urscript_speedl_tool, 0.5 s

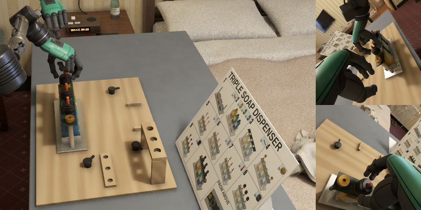R -265 748 1248, 0 100 -2, 100 0 5, 39, tips 15 19 124, 23 73 125, 6 74 125, -10 40 66, -22 39 60. L -328 700 1418, 18 96 -23, -37 29 89, 20, tips 15 -29 125, 24 -64 125, 6 -64 126, -10 -40 66, -21 -39 59. Base. Camera 902, 2 56 82, 100 -4 0

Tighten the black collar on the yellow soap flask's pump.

speedl(in_tool([-0.002, -0.003, 0.001, -0.01, 0.05, -1.87]), a=5) # right
rq_move(149) # right
set_thumb([0.000, 0.000, 0.000]) # right
set_index([0.000, 0.000, 0.000]) # right
set_middle([0.000, 0.000, 0.000]) # right
set_ring([0.000, 0.000, 0.000]) # right
set_little([0.000, 0.000, 0.000]) # right
speedl(in_tool([0.000, 0.000, 0.000, 0.00, 0.00, 0.00]), a=5) # left
rq_move(202) # left
set_thumb([0.000, 0.000, 0.000]) # left
set_index([0.000, 0.000, 0.000]) # left
set_middle([0.000, 0.000, 0.000]) # left
set_ring([0.000, 0.000, 0.000]) # left
set_little([0.000, 0.000, 0.000]) # left
set_base([0.000, 0.000, 0.000])
